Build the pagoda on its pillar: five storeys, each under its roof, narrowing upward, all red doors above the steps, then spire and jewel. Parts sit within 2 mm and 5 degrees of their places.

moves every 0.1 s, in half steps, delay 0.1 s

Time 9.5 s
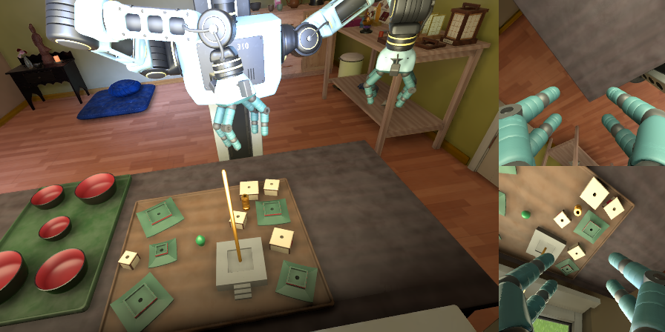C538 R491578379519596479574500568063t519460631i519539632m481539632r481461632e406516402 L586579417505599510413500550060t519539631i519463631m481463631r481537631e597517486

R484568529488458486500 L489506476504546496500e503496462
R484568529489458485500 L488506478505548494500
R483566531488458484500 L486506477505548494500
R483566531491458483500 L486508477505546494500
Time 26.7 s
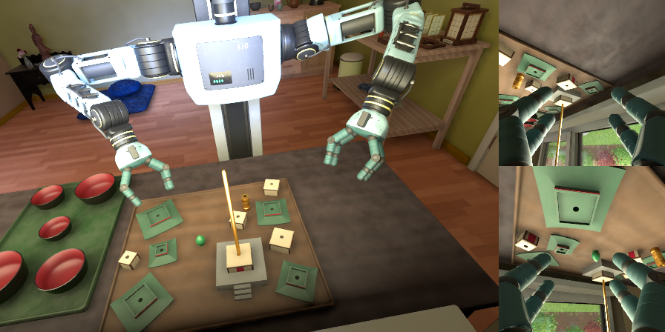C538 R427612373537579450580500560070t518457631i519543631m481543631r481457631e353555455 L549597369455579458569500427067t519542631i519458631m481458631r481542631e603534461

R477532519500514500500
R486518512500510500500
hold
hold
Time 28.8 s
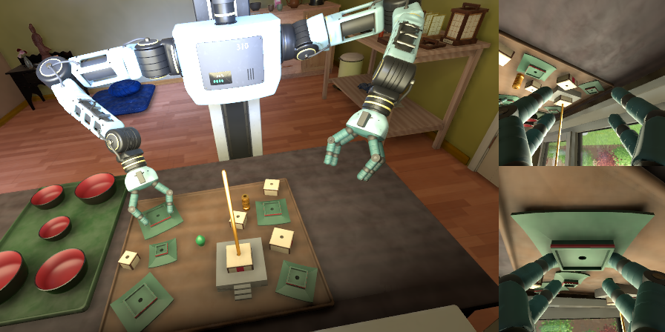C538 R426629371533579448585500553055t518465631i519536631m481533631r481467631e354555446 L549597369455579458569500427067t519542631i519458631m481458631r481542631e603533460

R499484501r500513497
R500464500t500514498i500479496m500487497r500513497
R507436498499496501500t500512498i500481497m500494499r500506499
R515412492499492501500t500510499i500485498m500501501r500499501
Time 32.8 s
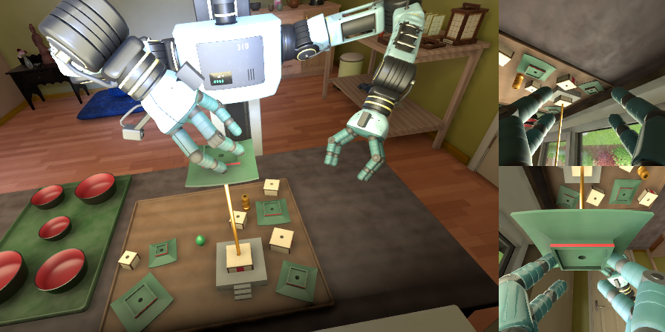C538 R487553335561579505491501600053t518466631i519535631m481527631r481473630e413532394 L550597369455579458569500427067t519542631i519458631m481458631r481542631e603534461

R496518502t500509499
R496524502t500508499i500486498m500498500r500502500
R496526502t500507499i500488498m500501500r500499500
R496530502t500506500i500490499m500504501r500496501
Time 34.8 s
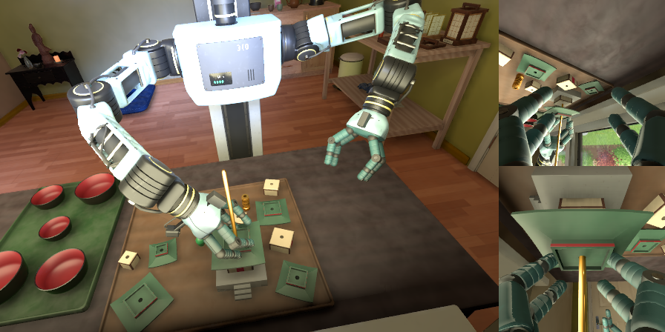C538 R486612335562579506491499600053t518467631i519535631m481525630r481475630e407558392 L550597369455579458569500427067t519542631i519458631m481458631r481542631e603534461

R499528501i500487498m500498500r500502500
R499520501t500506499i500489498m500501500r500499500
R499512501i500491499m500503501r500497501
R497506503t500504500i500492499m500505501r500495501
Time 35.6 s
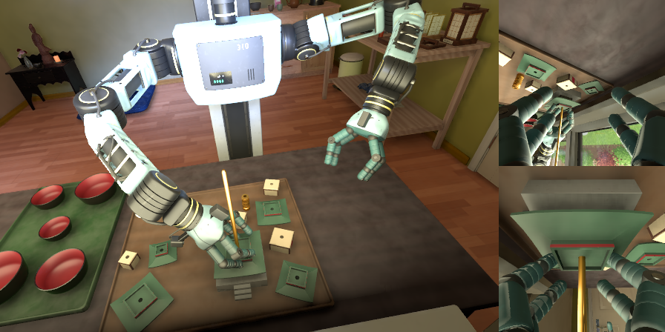C538 R486618335562579506491500600053t518466631i519535631m481527631r481473631e407560392 L550597369455579458569500427067t519542631i519458631m481458631r481542631e603534461

Rt500510499i500486498m500494499r500506499 L500498503
L510498504500496500500
Rt500508499i500488499m500500499r500501500 L527498506500492497500
Rt500506499i500490499m500503500r500497500 L551498509501484496500e507504528
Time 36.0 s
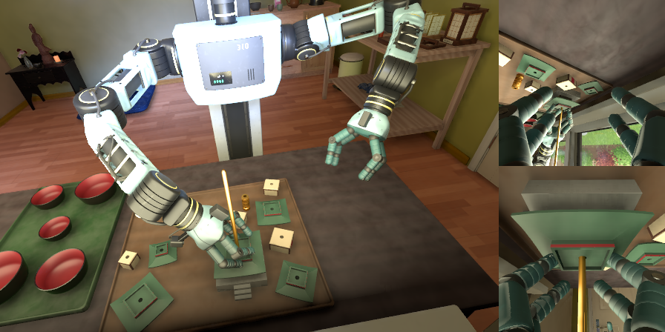C538 R486618335562579506491500600052t518467631i519535631m481522630r481478630e407560392 L552597370456579457570500429067t519542631i519458631m481458631r481542631e604534462

Rt500505499i500492499m500505500r500495500 L570500515501478496500e510512542
Rt500504499i500493499m500505501r500494501 L584504520503472497500e512522552
L589510527504468498500e514538559
Rt500507499i500489499m500499500r500501500 L583518530506466500500e513550557
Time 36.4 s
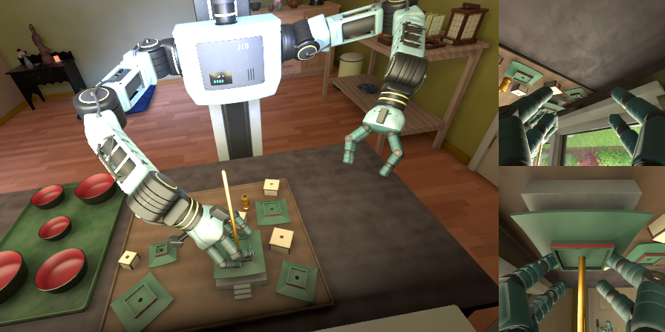C538 R486618335561579506491500600053t518466631i519535631m481527630r481473631e407560392 L565597372464580452580500440067t519542631i519458631m481458631r481542631e606539471

Rt500510499i500485498m500493499r500507499 L568528529506466503500e509564552
Rt500511498i500483497m500491498r500509498 L544536524506468508500e506578538
Rm500494498e504502498 L512542514506474511500e501590523
Rt501509499i499486498m500499500r500501500 L479544502505480513500e496594499
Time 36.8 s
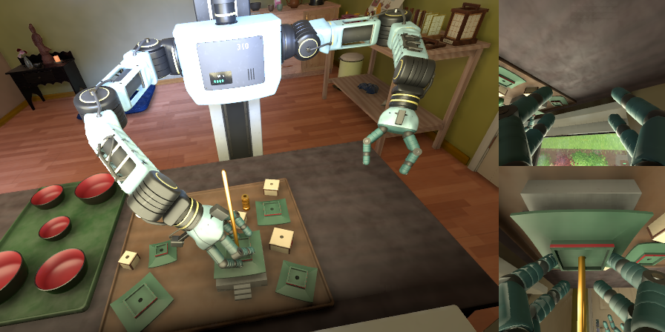C538 R486618335561579506491500600052t518467631i519535631m481520629r481480629e408560392 L575603376470581449590506456067t519542631i519458631m481458631r481542631e607552479

Rt501507500i499489499m500504501r500496501 L441538487503488511500e490596475
Rt500506500i499491499m500506502r500494501 L411530476503496508500e484602453
R499500501t500505500i499492499m500507501r500494501 L388514463500504506500e477594430
Rt500504499i499493499m500506501r500495501 L375500456499508501500e473574413
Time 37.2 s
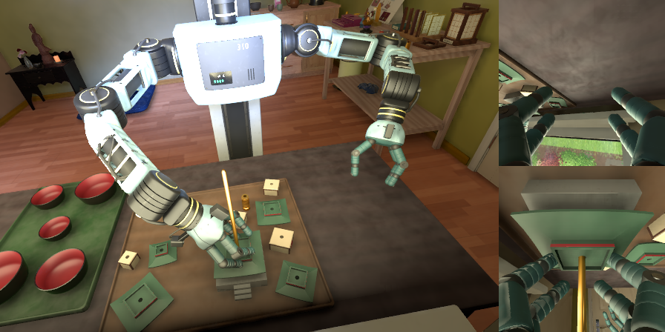C538 R486618335561579506491500600053t518466631i519535631m481525630r481475630e407560392 L563609372468580449591512460067t519542631i519458631m481458631r481542631e605569473

Ri499493499 L372488456496512496500e470552405
Rt500506499i499490499m500499500r500501500 L376478460493514493500e469534407
Rt500509499i499486498m500494499r500505499 L385472468491514489500e469518412
Rt500510498i499483497m500492498r500508498 L401470475491512489500e471506422
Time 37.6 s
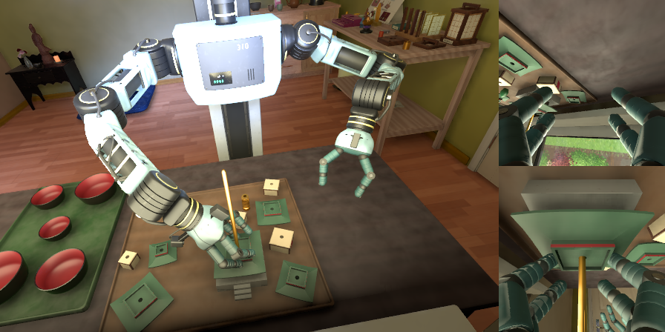C538 R486618335561579506491500600053t518466631i519535631m481526630r481474630e407560392 L541607365466579449588508453067t519542631i519458631m481458631r481542631e600576457

Rt500510499i499484498r500506499 L421474482491510489500e476498437
Rt500508499i499486498m500498500r500501500 L443480488493508493500e482496454
Rt500506500i499488499m500503501r500497501 L464486495494506495500
Rt500505500i499490499m500505501r500495501
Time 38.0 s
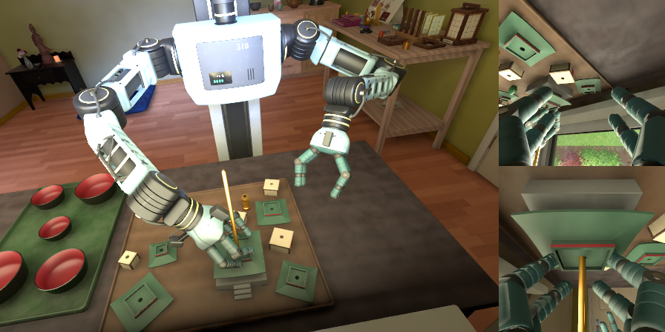C538 R486618335562579506491500600053t518467631i519535631m481522630r481479630e407560392 L530603362468579447586500449067t519542631i519458631m481458631r481542631e596575448

Rt500504500i499492499m500506501r500494501
Ri499493500m500505501r500495501
Ri499493499
Rt500507499i499490499m500499500r500501500
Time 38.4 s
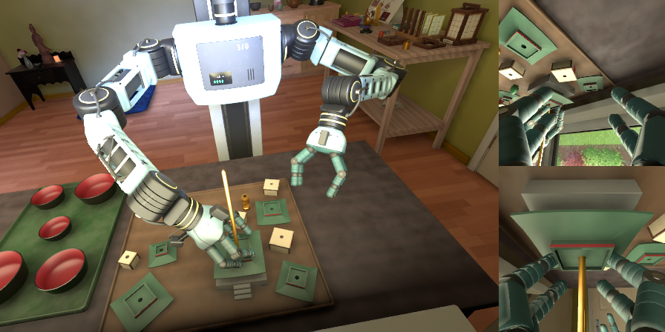C538 R486618335561579506491500600053t518466631i519535631m481527631r481473631e407560392 L529603362468579447586500448067t519542631i519458631m481458631r481542631e596575447

Rt500505499i500491499 Lt500495500i500504500m500504500r500496500
Rt500501500i500498500m500499500r500501500 Lt500496500i500505500m500505500r500495500
R500498503t500498500i500501500m500502500r500498500 Lt500496500i500504500m500504500r500496500
Rt500496500i500504500m500505500r500495500 Lt500496500i500506500m500506500r500494500
R497494503499500499500t500495500i500506500m500508500r500492500 Lt500492499i500512498m500512498r500488498
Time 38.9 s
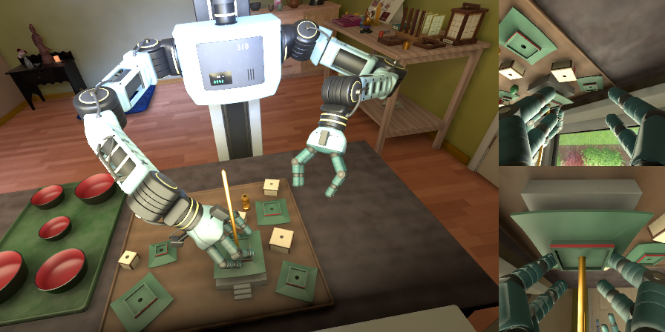C538 R486618335561579506491500600057t518464631i519537631m481528631r481472631e407560392 L529603362468579447586500448058t519537631i519463631m481463631r481537631e596575447

R489484501t500490500i500510500m500515500r500485500 Lt500501500i500500499m500500499r500500499
R476472500t500494500i500505500 Lt500503500i500497500m500497500r500503500
R446466497t500497500i500502500
R418466498500502500500m500504500
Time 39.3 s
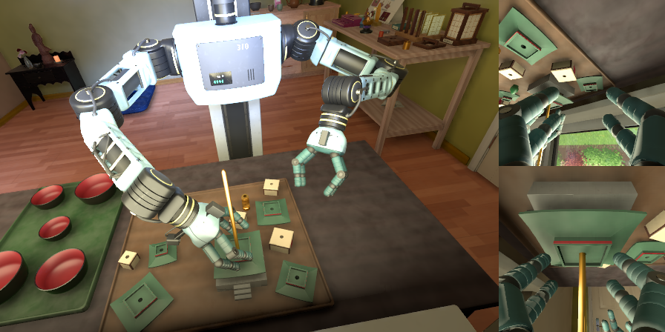C538 R483614334562578505491500600071t518456631i519544631m481541631r481459631e404559393 L529603362468579447586500448056t519537631i519464631m481464631r481536631e596575447

R391468504500508500500r500498500e422484526
R379468514500516500500e404478537
R374468526500524500500e389478556
R374468534501530499500e387480570 L496502502
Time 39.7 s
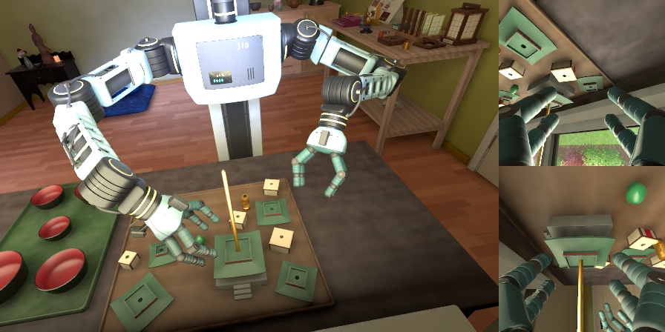C538 R463609336562578500499501600071t518457631i519543631m481542631r481458631e387555400 L529603362468579447586500448057t519537631i519464631m481463631r481536631e596575447

R376466541503534500500e393476578 L487508496497496503500
R377466545503538500500 L473520491496490504500
R380466548503540500500 L453538484492484506500
R382464546501540499500 L437548477489478506500
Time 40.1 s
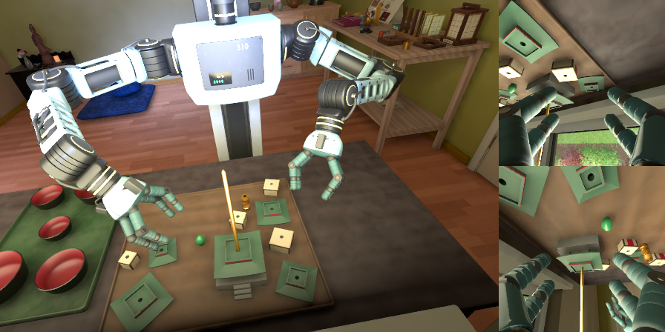C538 R442603342561578486521500598071t518457631i519543631m481542631r481458631e369552415 L525606360469577444588501452057t519537631i519463631m481463631r481537631e594579445

R389468545500536500500 L428556475486476506500
R401472540501532501500 L428554475485476505500
R425478532501526501500 L441544481487480505500
R449484521503518500500 L457532488489486503500
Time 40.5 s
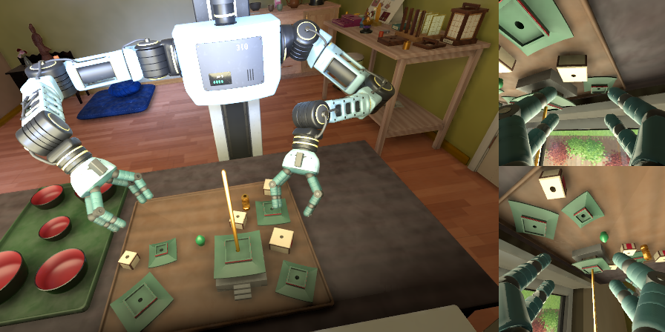C538 R424598349557578474541500591071t518457631i519543631m481542631r481458631e359551432 L514615355475572435594500465058t519537631i519463631m481463631r481537631e585588440

R472490513 L478518494
L491508498496496502500
hold
hold
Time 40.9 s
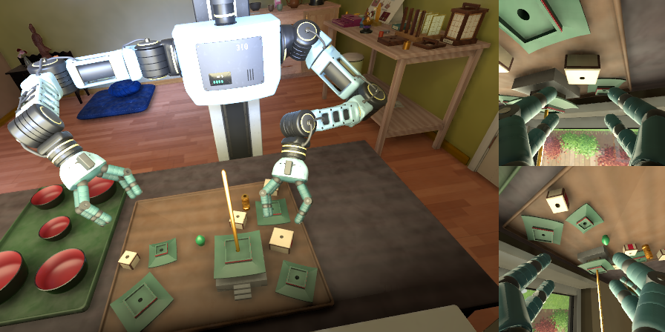C538 R420597350556578473544499590071t518457631i519543631m481542631r481458631e357551435 L511618354477570432595500468058t519537631i519463631m481463631r481537631e582590440

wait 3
R504498501 L504498501
hold
hold
R503498503
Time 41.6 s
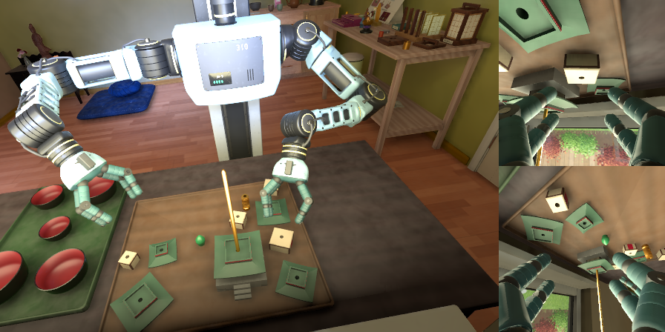C538 R421597350556578473544499590071t518457631i519543631m481542631r481458631e358551435 L511618354477569432595500468058t519537631i519463631m481463631r481537631e582590440

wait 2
L495512490
L492526479
L490540472
L492548476
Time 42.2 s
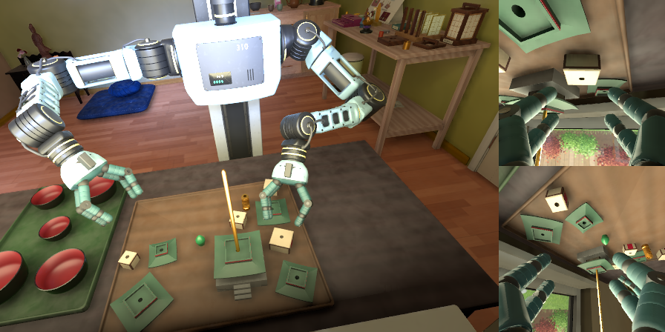C538 R421597350556578473544499590071t518457631i519543631m481542631r481458631e358551435 L510620352477570432595500468058t519537631i519463631m481463631r481537631e580591438

L497546486
L498538496
L500522500
hold
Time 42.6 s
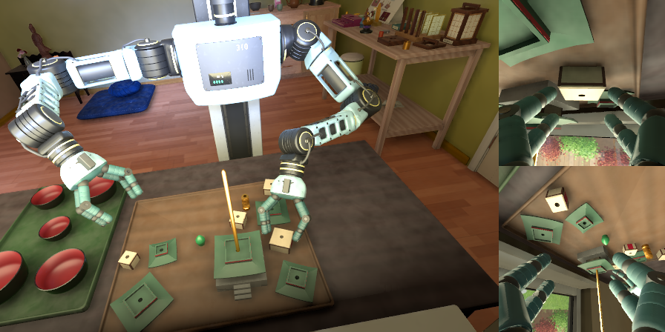C538 R421597350556578473544499590071t518457631i519543631m481542631r481458631e357551435 L509628349477570432595500468058t519537631i519463631m481463631r481537631e578594439

hold
hold
L501500501500502500500t500494500i500505500m500505500r500495500
L501502501t500490500
Lt500495500i500505500m500505500r500495500
